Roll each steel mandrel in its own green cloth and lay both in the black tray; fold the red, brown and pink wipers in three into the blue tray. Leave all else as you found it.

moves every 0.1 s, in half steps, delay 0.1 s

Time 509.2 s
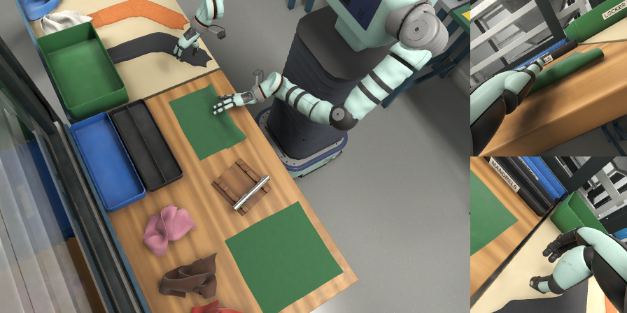C566 R479758462500600500413500450036t512515604i518564605m503564605e516705546 L516789430446584501570544557024t547412562i522380581m504371586e605734394

hold
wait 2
L503498501
L503500501
L503502501
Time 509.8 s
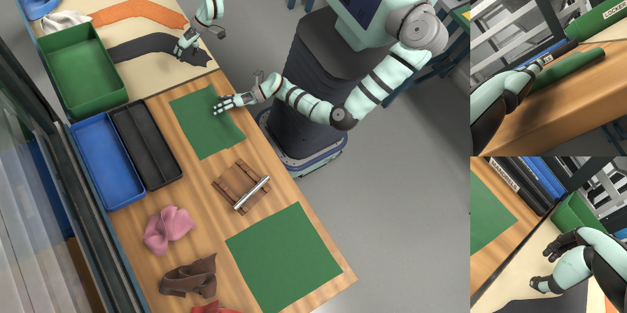C566 R479758462500600500413500450036t512515604i518564605m503564605e516705546 L516789429446584501570544557024t547412562i522380581m504371586e605734393

L502504499
L502504499
L502502499
L503502501
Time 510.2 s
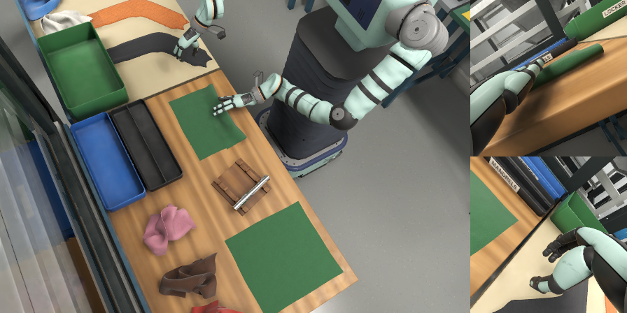C566 R479758462500600500413500450036t512515604i518564605m503564605e516705546 L516791429446584501570544556024t547412562i522380581m504371586e605735394

L505504501
L508502502500500500500
L512502505
L513502506m499502503
